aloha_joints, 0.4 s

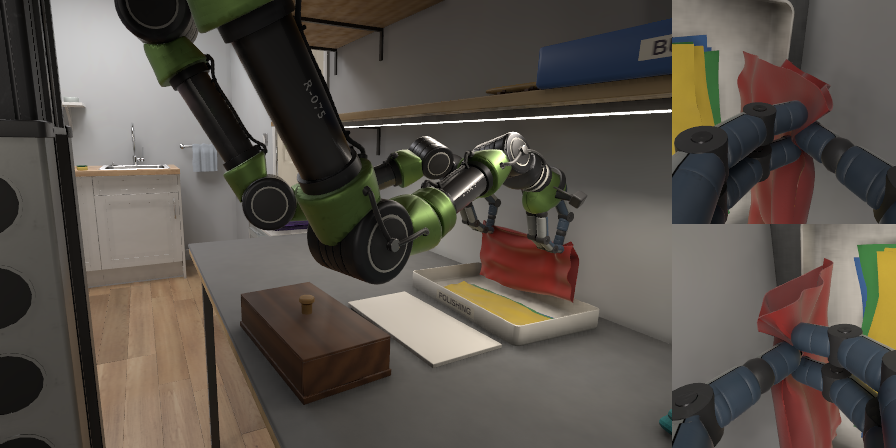R joints -14 23 88 -21 -46 -159, 752 -101 955, 47 -2 -88, -88 3 -47, 0, tips 0 1 142, 12 13 143, -12 11 146. L joints -16 23 88 -18 -44 -162, 745 78 949, 47 -1 -88, 88 -3 47, 0, tips 0 15 143, 12 4 144, -12 4 144. Torso joints 617. Base. Camera 8 -611 1147, 44 87 -20, 89 -45 1
[-0.272, 0.394, 1.540, -0.322, -0.774, -2.820, 0.00, 0.000, 0.015, 0.143, 0.012, 0.004, 0.144, -0.012, 0.004, 0.144, -0.247, 0.409, 1.534, -0.375, -0.797, -2.773, 0.00, 0.000, 0.001, 0.142, 0.012, 0.013, 0.143, -0.012, 0.011, 0.146, 0.617, 0.000, 0.000, 0.000]

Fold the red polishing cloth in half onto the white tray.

[-0.266, 0.423, 1.429, -0.335, -0.710, -2.795, 0.00, 0.000, -0.002, 0.135, 0.012, 0.018, 0.137, -0.012, 0.017, 0.136, -0.238, 0.423, 1.443, -0.380, -0.736, -2.746, 0.00, 0.000, 0.018, 0.131, 0.012, 0.003, 0.139, -0.012, -0.007, 0.138, 0.617, 0.000, 0.000, 0.000]
